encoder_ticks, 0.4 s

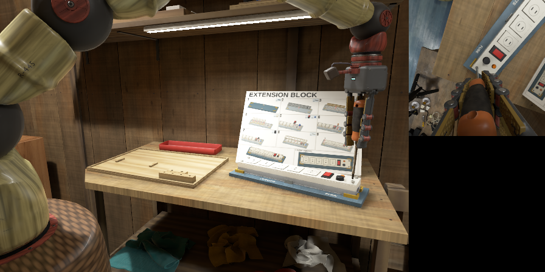R joints 30 44 12 50 0 73 18, 712 -383 966, 1 0 -100, 74 67 1, 27. Torso joints 140. Base. Camera -48 -530 1130, 74 64 -21, 65 -76 -2
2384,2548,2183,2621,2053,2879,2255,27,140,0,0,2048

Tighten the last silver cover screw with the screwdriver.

2381,2555,2179,2613,2052,2888,1651,0,140,0,0,2048
